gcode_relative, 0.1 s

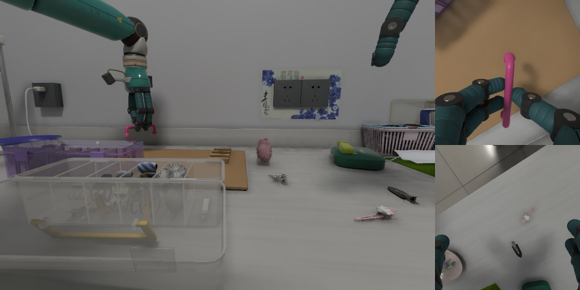R 439 -33 942, 0 0 -100, 0 100 0, 126, tips 0 -75 146, 12 74 147, -12 74 147. L 518 553 839, 1 -1 -100, 20 98 0, 4, tips 0 12 145, 12 -9 147, -12 -10 147. Base. Head 34 10. Camera 163 52 884, 81 56 -17, 56 -83 0

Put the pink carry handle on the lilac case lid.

T2 G91 G1 X-24.9 Y-6.1 Z7.0 A0.1 B0.0 C-6.3 S0.0
